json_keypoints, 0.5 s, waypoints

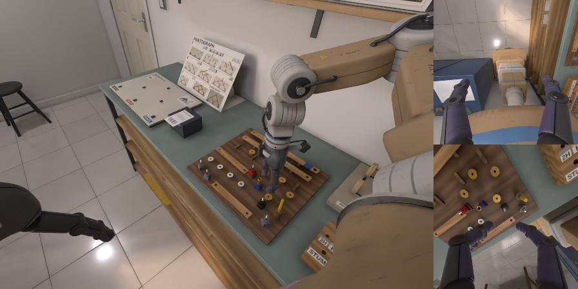R 280 -414 150, -1 0 -100, -79 61 0, 40, tips 0 -31 146, 0 26 147. L 280 48 352, 0 0 -100, 0 -100 0, 126, tips 0 75 146, 0 -74 147. Base. Head -40 42. Camera 80 -56 637, 57 -48 -67, -64 -77 0
{"right": {"points": [280.7, -413.6, 270.2, 304.0, -432.2, 150.1, 256.1, -395.3, 150.3], "thumb": [0.0, -30.8, 146.3], "index": [0.0, 26.2, 146.9]}, "left": {"points": [280.0, 47.9, 472.2, 279.7, -25.0, 352.1, 279.6, 121.1, 352.3], "thumb": [0.0, 74.6, 146.0], "index": [0.0, -74.0, 146.6]}, "base": [0.0, 0.0, 0.000], "head": [-0.700, 0.735]}

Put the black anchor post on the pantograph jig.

{"right": {"points": [279.4, -416.0, 260.0, 305.4, -417.1, 140.0, 252.7, -416.0, 140.1], "thumb": [0.0, -25.4, 146.3], "index": [0.0, 25.2, 146.9]}, "left": {"points": [280.1, 47.9, 472.0, 279.9, -24.9, 351.9, 279.8, 121.2, 352.1]}, "base": [-0.1, 0.0, 0.000], "head": [-0.698, 0.735]}
